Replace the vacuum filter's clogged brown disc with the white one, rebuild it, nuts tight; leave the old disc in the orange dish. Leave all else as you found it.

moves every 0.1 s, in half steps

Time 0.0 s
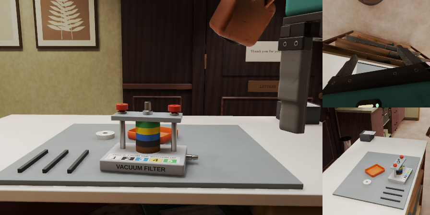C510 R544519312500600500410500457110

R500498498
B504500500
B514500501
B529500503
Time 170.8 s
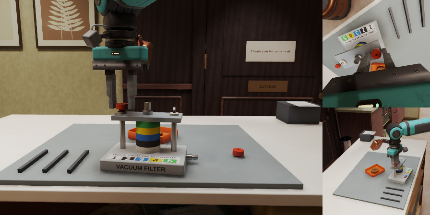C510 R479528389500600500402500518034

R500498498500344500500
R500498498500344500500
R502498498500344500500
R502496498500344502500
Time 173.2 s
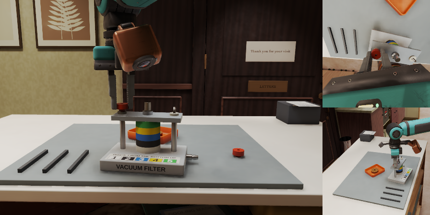C510 R479528389500600500596500528024

R500498498500592500500
R500498498500630500500
R500498498500648500500
R500498498500654500500
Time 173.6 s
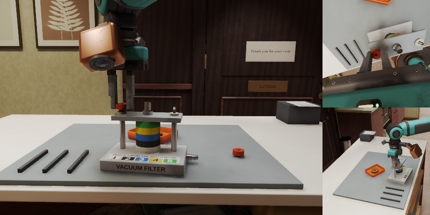C510 R479528389500600500599500483024

R500498498500656500500
R500498498502656500500
R500498498502656500500
R500498498500656500500
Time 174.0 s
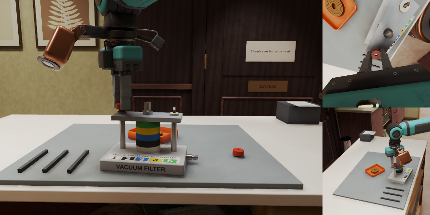C510 R479528389500600500545500411024

R500498498502656500500
R502498498502656500500
R502498498502656500500
R502498498502658500500
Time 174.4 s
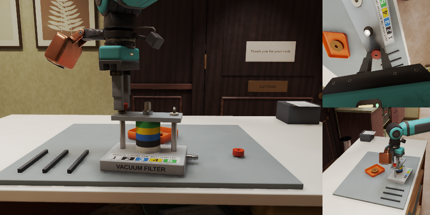C510 R479528389500600500475500403024

R500498498502658500500
R500498498500658500500
R500498498500656500500
R500498498500656500500
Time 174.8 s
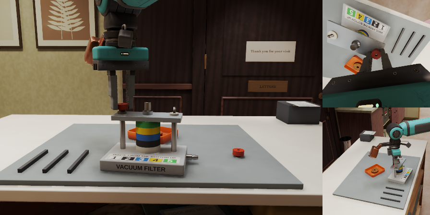C510 R479528389500600500407500463024

R500498498500656500500
R500498498500656500500
R502498498500656500500
R502498498500656500500
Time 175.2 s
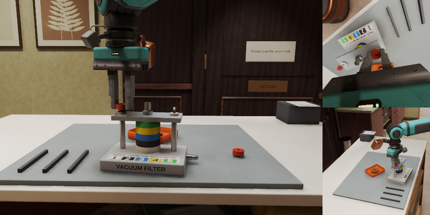C510 R479528389500600500406500534024

R502498498500658500500
R502498498500658500500
R500498498500658500500
R500498498500656500500
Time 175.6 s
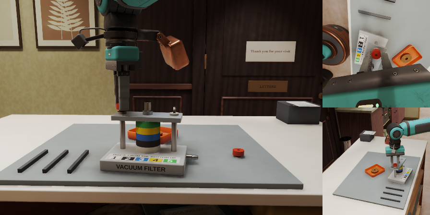C510 R479528389500600500472500596024

R500498498498656500500
R500498498498656500500
R500498498498648500500
R500498498498610500500
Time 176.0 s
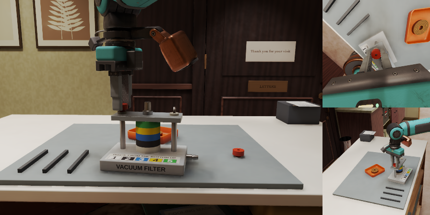C510 R479528389500600500543500590024

R502498498498566500500
hold
hold
R500496498500502500500
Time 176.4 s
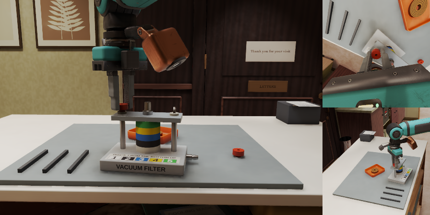C510 R479528389500600500574500567024

hold
R500496498500500500510
hold
hold
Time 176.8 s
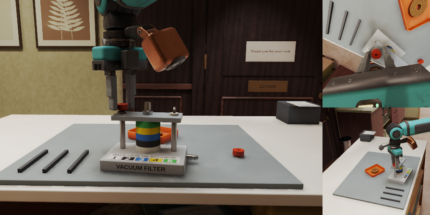C510 R479528389500600500574500567034

hold
R502498498500492500500
R502498498500456500500
R502498498500412500500
R500498498500376500500
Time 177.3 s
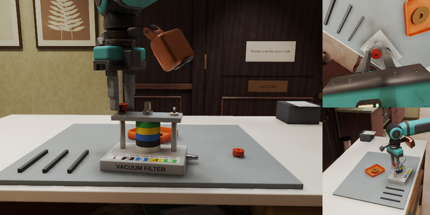C510 R479528389500600500555500583034

R500498498500358500500
R500498498500352500500
R500498498500350500500
R500498498500350500500
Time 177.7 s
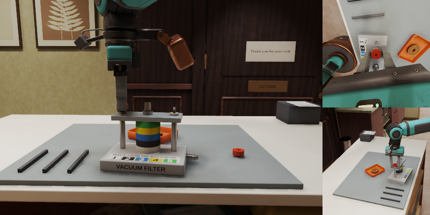C510 R479528389501600499480501598034

R500498498502350500500
R502498498502350500500
R502496498502350502500
R502496498500352500500
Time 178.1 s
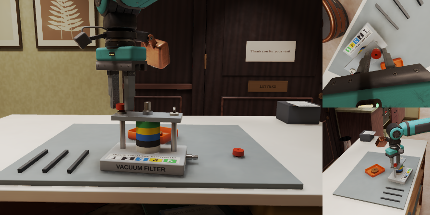C510 R479528389500600500416500554034

R500498498500352500500
R500498498500352500500
R500498498500350500500
R502496498500350502500
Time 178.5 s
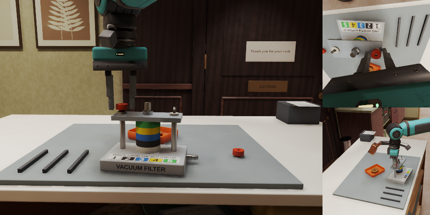C510 R479528389501600500402501479034

R502498498500350502500
R502498498500350502500
R500498498500350500500
R500498498500350500500
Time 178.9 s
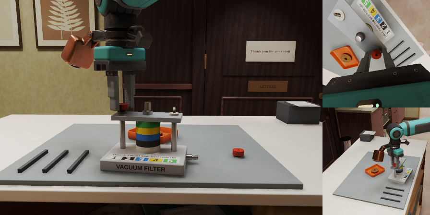C510 R479528389500600500439500421034

R500498498500350500500
R500498498500350500500
R502496498500350500500
R500496498498350500500
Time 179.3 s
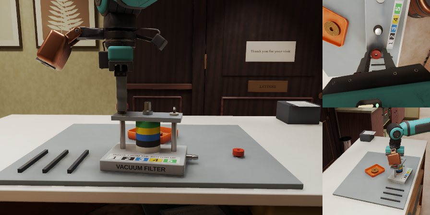C510 R479528389500600501524501403034

R502496498498350500500
R500498498498350500500
R500498498500352500500
R500498498500352500500
